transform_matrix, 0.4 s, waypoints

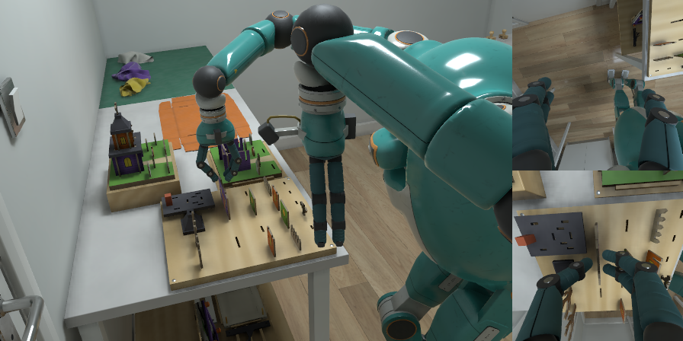R 528 -123 92, 0 1 -100, -97 -24 0, 14, tips 0 -16 146, 12 15 147, -12 15 146. L 329 308 272, 0 0 -100, 0 -100 0, 126, tips 0 75 145, 12 -74 147, -12 -74 147. Base. Camera 392 857 631, 4 -88 -48, -100 -1 -7
right matrix: 0.242 -0.970 0.000 0.528 -0.970 -0.242 0.007 -0.123 -0.007 -0.001 -1.000 0.092; gripper: 0.014; thumb: 0.000 -0.016 0.146; index: 0.012 0.015 0.147; middle: -0.012 0.015 0.146
left matrix: 1.000 0.000 0.003 0.329 0.000 -1.000 -0.002 0.308 0.003 0.002 -1.000 0.272; gripper: 0.126; thumb: 0.000 0.075 0.145; index: 0.012 -0.074 0.147; middle: -0.012 -0.074 0.147
base: 0.000 0.000 0.000

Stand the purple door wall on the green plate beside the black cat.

right matrix: 0.242 -0.970 -0.001 0.528 -0.970 -0.242 0.007 -0.124 -0.007 -0.001 -1.000 0.061; gripper: 0.013; middle: -0.012 0.014 0.146
left matrix: 1.000 0.000 0.002 0.329 0.000 -1.000 -0.002 0.308 0.002 0.002 -1.000 0.272
